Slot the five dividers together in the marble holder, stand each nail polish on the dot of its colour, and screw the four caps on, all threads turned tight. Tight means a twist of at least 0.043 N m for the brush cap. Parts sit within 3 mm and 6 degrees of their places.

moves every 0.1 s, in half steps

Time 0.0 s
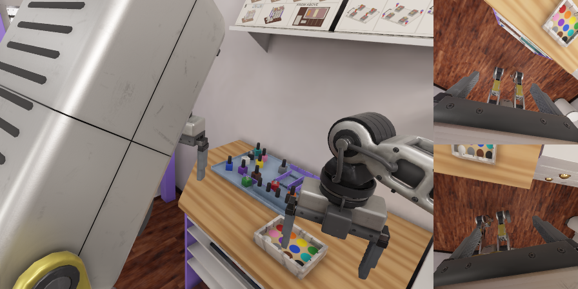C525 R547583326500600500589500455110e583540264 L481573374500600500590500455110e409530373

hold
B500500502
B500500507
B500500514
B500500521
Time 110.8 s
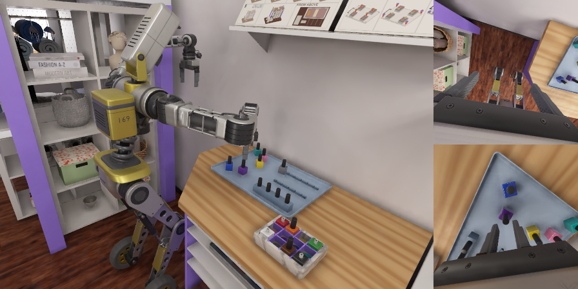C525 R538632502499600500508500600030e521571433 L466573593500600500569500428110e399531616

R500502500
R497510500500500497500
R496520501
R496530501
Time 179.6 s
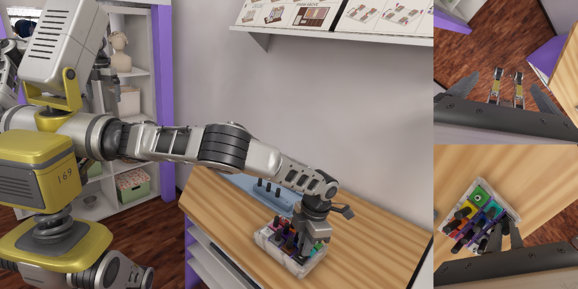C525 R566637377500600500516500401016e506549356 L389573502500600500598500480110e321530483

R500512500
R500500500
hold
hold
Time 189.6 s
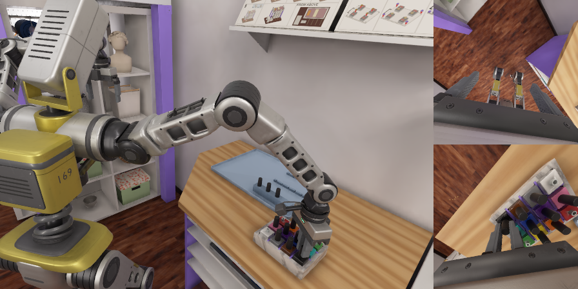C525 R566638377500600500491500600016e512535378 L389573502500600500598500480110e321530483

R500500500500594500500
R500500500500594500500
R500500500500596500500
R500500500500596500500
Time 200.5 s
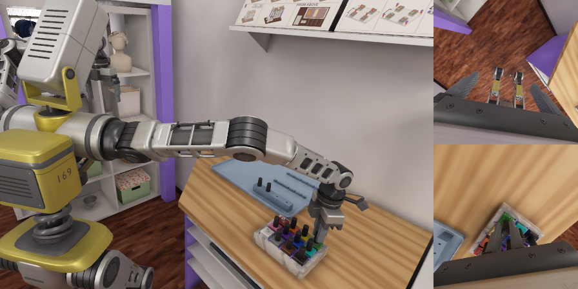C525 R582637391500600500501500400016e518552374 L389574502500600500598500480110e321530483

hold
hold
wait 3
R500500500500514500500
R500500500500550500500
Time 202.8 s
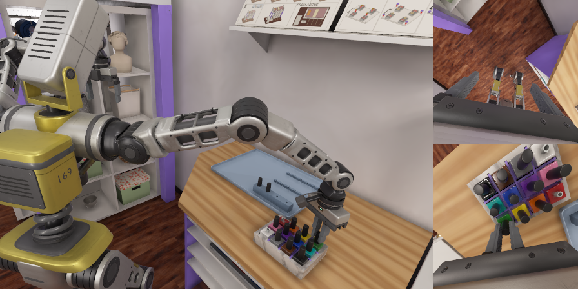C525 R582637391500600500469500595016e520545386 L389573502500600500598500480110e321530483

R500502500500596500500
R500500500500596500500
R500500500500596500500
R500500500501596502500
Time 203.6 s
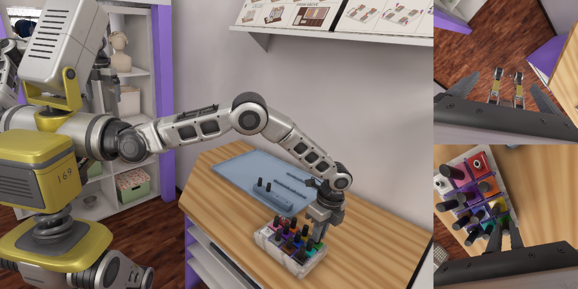C525 R582637391501600500590499544016e521544394 L389573502500600500598500480110e321530483

R500500500500596500500
R500500500500596500500
R500500500501596502500
R500500500501596502500
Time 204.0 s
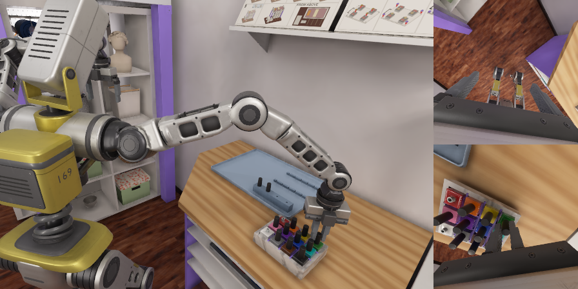C525 R582638391501600500597500474016e521544399 L389574502500600500598500480110e321530483

R500500500500596500500
R500500500500596500500
R500500500500588500500
R501500502500554500500
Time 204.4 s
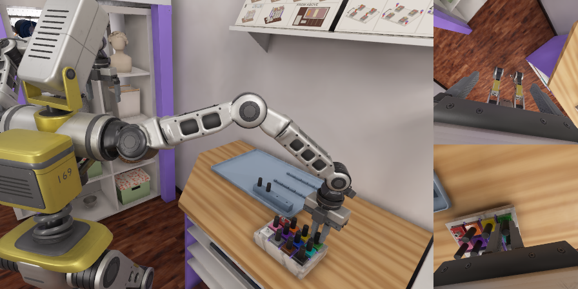C525 R582638391501600500558500419016e521545403 L389573502500600500598500480110e321530483

hold
hold
R500500500500500500510
R500500500500500500508
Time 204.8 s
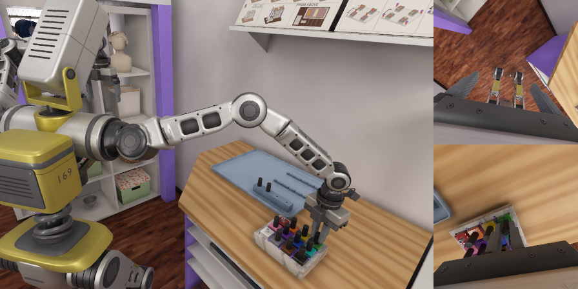C525 R582638391500600500551500414021e521545404 L389573502500600500598500480110e321530483

hold
R500500500500474500500
R500500500500438500500
R502500499500414500500
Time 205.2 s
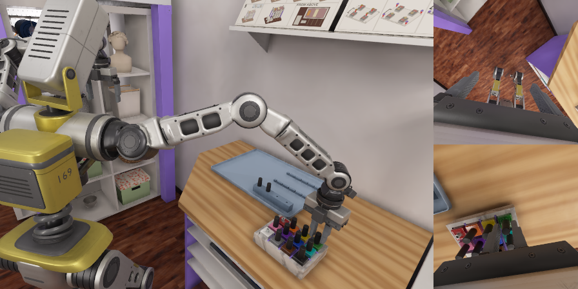C525 R582638391500600500568500427024e521545403 L389574502500600500598500480110e321530483

R500500500500408500500
R499502498500406500500
R499500498500406500500
R500500500500406500500
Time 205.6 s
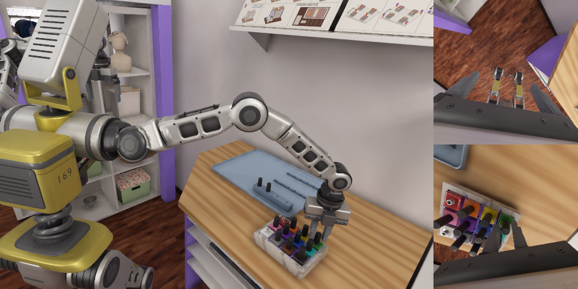C525 R582638391500600500599500487024e521544398 L389574502500600500598500480110e321530483

R500500500500406500500
R500500500500406500500
R500500500499408498500
R500500500499408498500
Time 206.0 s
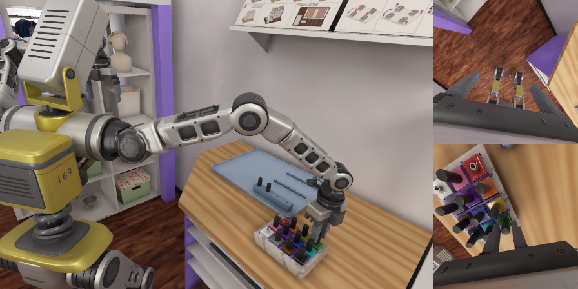C525 R582638391500600500584500554024e521544393 L389573502500600500598500480110e321530483

R500500500500406500500
R500500500500406500500
R500500500500406500500
R500500500500406500500
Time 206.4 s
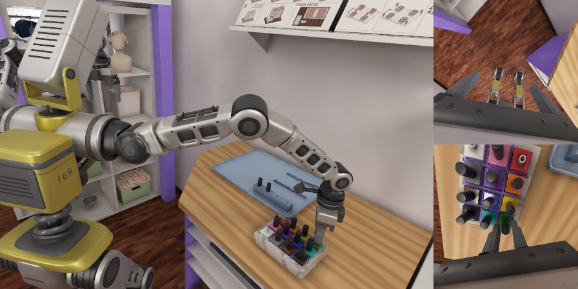C525 R582638391500600500530500595024e520545389 L389573502500600500598500480110e321530483

R500500500500406500500
R500500500500408500500
R500500500500408500500
R500500500500406500500
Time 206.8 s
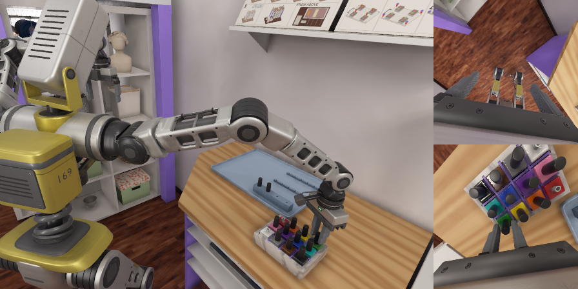C525 R582638391500600500462500593024e520546385 L389573502500600500598500480110e321530483

R500500500502406499500
R500500500502406499500
R500500500500406500500
R501500502500406500500
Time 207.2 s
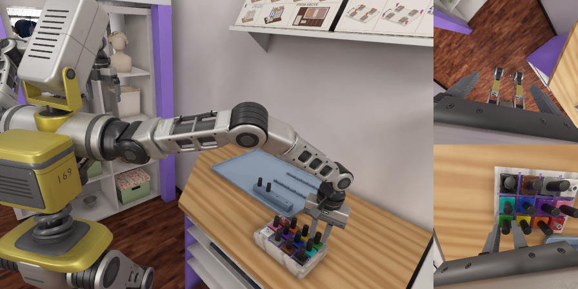C525 R582638391500600501411500546024e519547381 L389573502500600500598500480110e321530483

R500500500499406498500
R500500500499408498500
R500500500500408500500
R500500500500406500500
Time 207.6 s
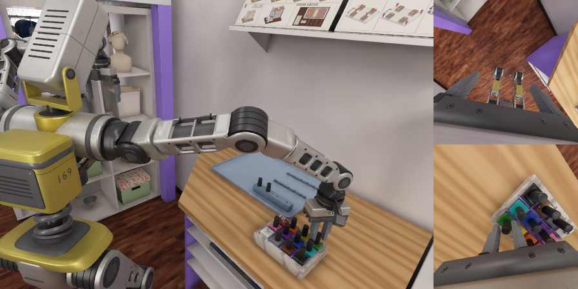C525 R582638391500600500402501479024e519549379 L389573502500600500598500480110e321530483

R500500500500406500500
R500500500500406500500
R500500500500408500487
R500500500500434500500
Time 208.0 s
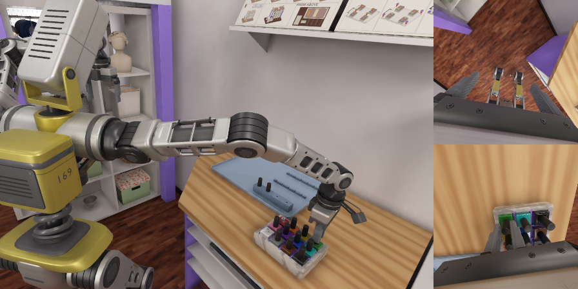C525 R582638391500600501438501421016e518551376 L389573502500600500598500480110e321530483

R500500500500470500500
hold
R500500500500500500493
hold
R500502500500502500504
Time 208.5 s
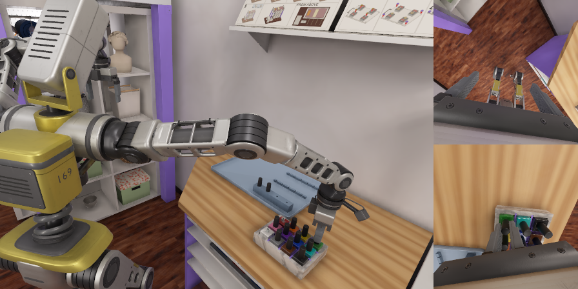C525 R582638391500600501449501414016e518551376 L389573502500600500598500480110e321530483

hold
hold
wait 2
R500502500500528500500
R500500500500566500500
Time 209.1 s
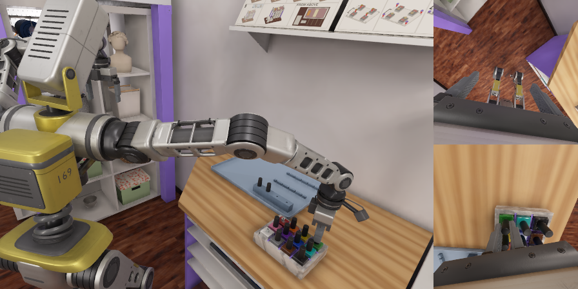C525 R582638391500600501442501418016e518551376 L389574502500600500598500480110e321530483

R500500500498590501500
R500502500498596501500
R500500500500596500500
R500500500500596500500
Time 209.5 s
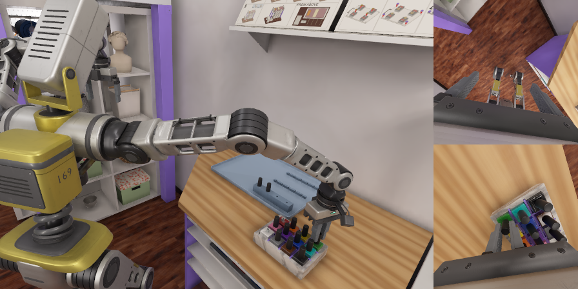C525 R582638391500600500404500473016e519549379 L389574502500600500598500480110e321530483

R500500500500596500500
R501500502500596500500
R501500502502598499500
R500500500502598499500
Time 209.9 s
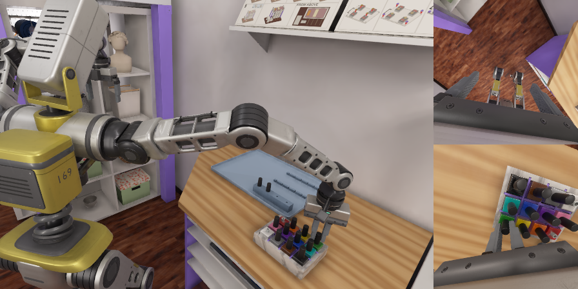C525 R582638391500600500410500543016e519547382 L389573502500600500598500480110e321530483

R500500500500596500500
R501500502501596502500
R501500502500596500500
R500500500500596500500
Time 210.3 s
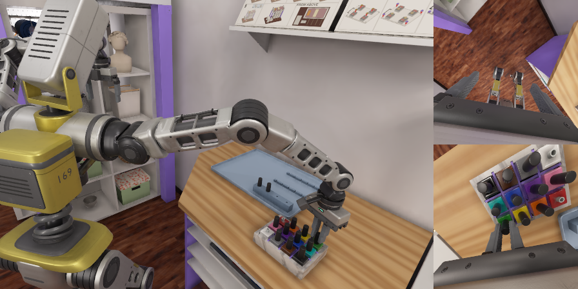C525 R582638391500600500461500592016e520546385 L389573502500600500598500480110e321530483

R500500500500596500500
R500500500500596500500
R500500500500596500500
R502500499500596500500
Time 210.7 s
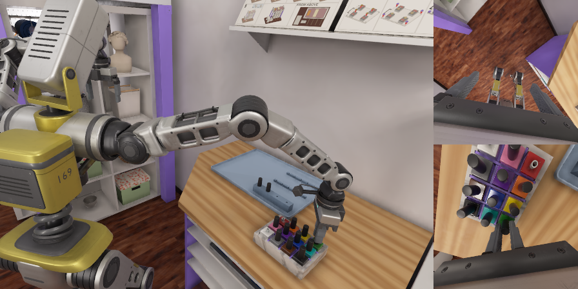C525 R582638391500600500530500595016e520545389 L389573502500600500598500480110e321530483

R503500500500596500500
R501500502500596500500
R500500500500596500500
R500500500502596499500
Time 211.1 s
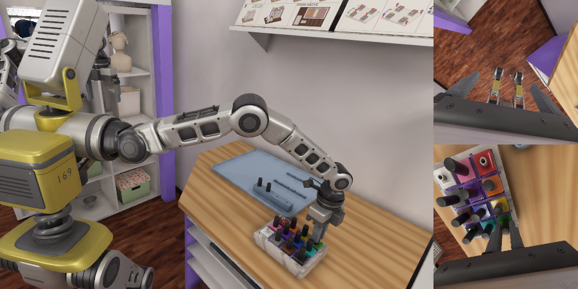C525 R581638391500600500585500552016e521545393 L389573502500600500598500480110e321530483

R503500500500596497500
R503500500500598500500
R503500500500598500500
R501500502500596500500
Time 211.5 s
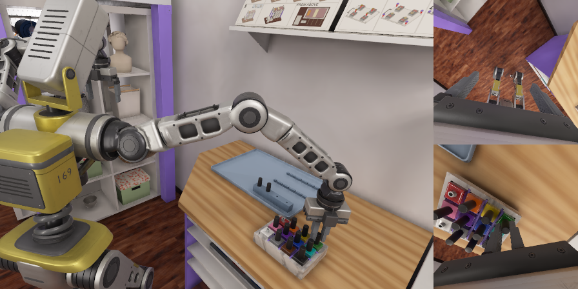C525 R581638390500600500599500483017e521544397 L389573502500600500598500480110e321530483

R503502500500596500500
R503500500500598500500
R502500499500598500500
R502500499500598500500
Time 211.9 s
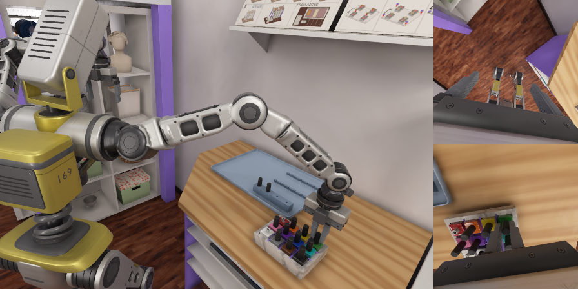C525 R582638391500600501563500423017e521545402 L389574502500600500598500480110e321530483

R500500497500596500500
R502502499500596500500
R499502498500576500500
R499502498500538500500
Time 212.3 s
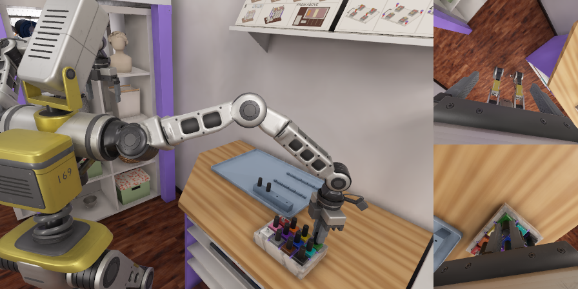C525 R582638391501600501503501400017e522546406 L389574502500600500598500480110e321530483

hold
hold
R500500500498488501500
R500500500498478501500
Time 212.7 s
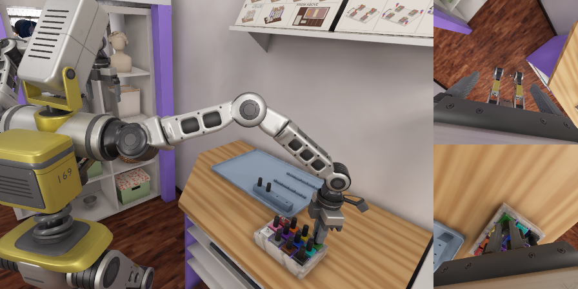C525 R582638391500600500502500400016e522546406 L389574502500600500598500480110e321530483

R500498500500484500500
R500498500500494500510
R500498500500498500508
hold
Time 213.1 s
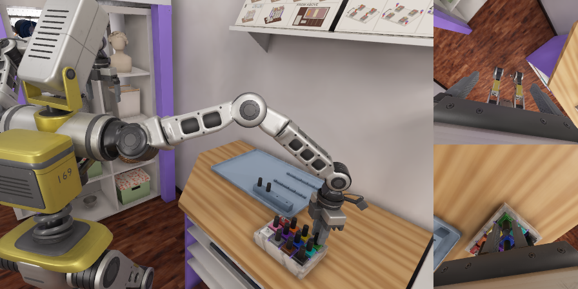C525 R582638391500600500510500400024e522546406 L389573502500600500598500480110e321530483

hold
R501496502
R501476502
R498454507500496500500
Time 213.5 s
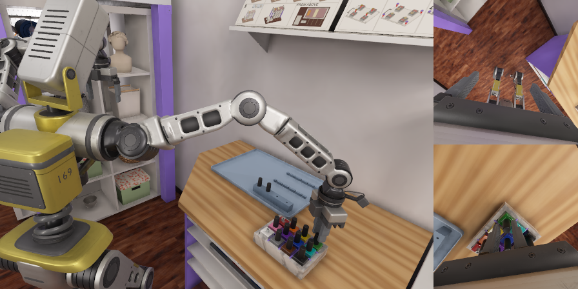C525 R582634391500600500510500400024e521545406 L390573502500600500598500480110e321530483

R487456532500476500500
R476472565500452500506
R470486590500428500500
R465492601500410500500
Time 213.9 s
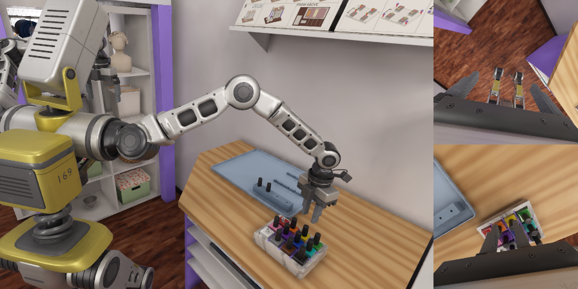C525 R577629406500600500549500413030e517536411 L389574502500600500598500480110e321530483

R463496605501400502500
R464498606501396502500
R464498606500392500500
R461500606500392500500
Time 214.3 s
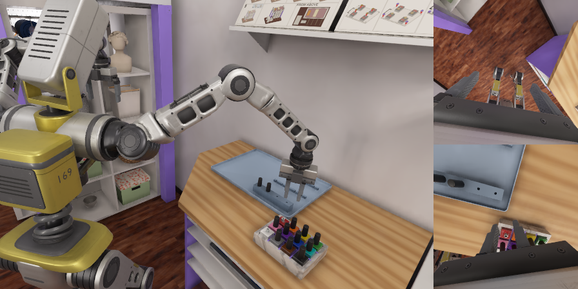C525 R569628429500600500596500473030e513531416 L389573502500600500598500480110e321530483

R461502606500394500500
R463504605500398500500
R465506601500406500500
R468510594501420502500
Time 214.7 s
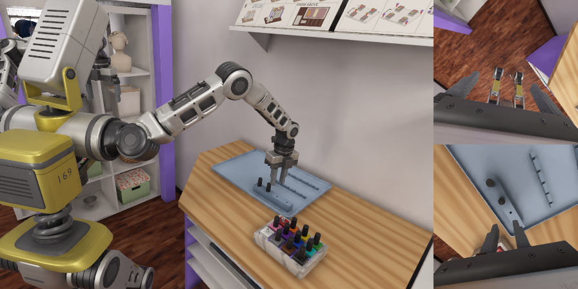C525 R562629451500600499589500545030e511531421 L389573502500600500598500480110e321530483

R475518571501442502500
R485522544501464502500
R493514520502484499500
R498504507502496499500
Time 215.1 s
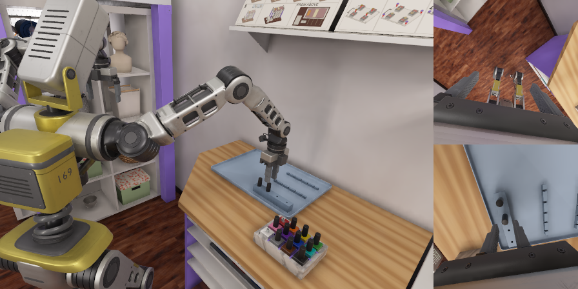C525 R559633459500600499577500564030e512535426 L389573502500600500598500480110e321530483

hold
hold
R500512500
R497524500
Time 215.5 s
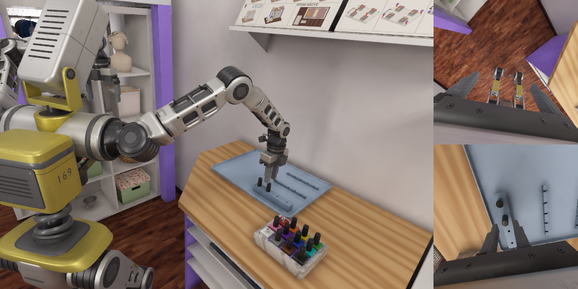C525 R559634459500600500577500564030e512535426 L389573502500600500598500480110e321530483

R497532500
R497534500
R500530500
R500520500
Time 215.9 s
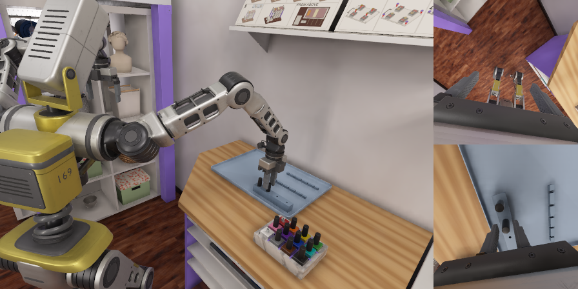C525 R558641459500600500577500564030e514539427 L389574502500600500598500480110e321530483

R500512500
R500506500500500500481
hold
hold
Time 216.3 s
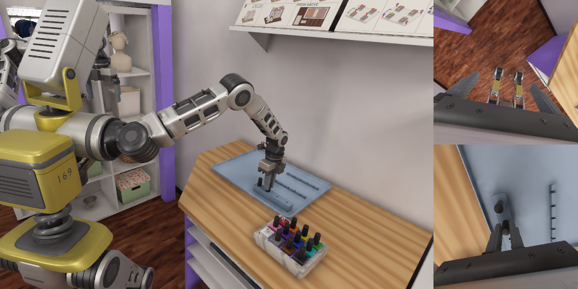C525 R558642459500600500577500564016e514540427 L389573502500600500598500480110e321530483

hold
R500494500
R500472500500500500493
R499450498500496500500
R497452490500478500500
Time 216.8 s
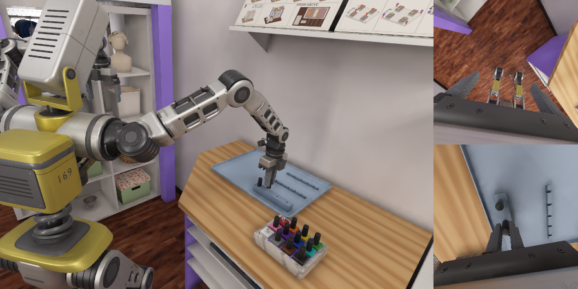C525 R558636459500600500576500565016e513536426 L389574502500600500598500480110e321530483

R497470475500454500500
R495484459501428502500
R491488452501408502500
R490490450500400500500
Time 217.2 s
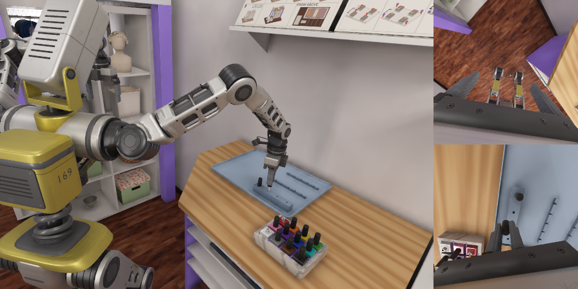C525 R557631452500600501536500593016e514532415 L389574502500600500598500480110e321530483

R490492453500398500500
R491492454500398500500e503494443
R492492456500398500500
R493494458500398500500
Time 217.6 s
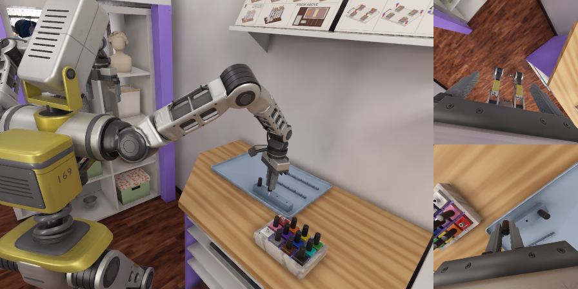C525 R555629442500600500462500593016e514531401 L389573502500600500598500480110e321530483

R493496458500398500500
R492494459500398500500
R493494460500398500500
R493494460500396500500
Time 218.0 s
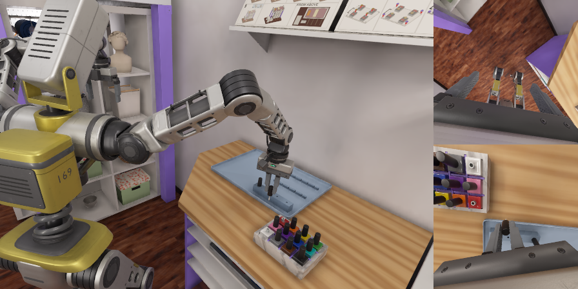C525 R553628433500600500409500541016e514532389 L389574502500600500598500480110e321530483

R493496460500396500500
R493496460500398500500
R493496458500398500500
R493496458500398500500
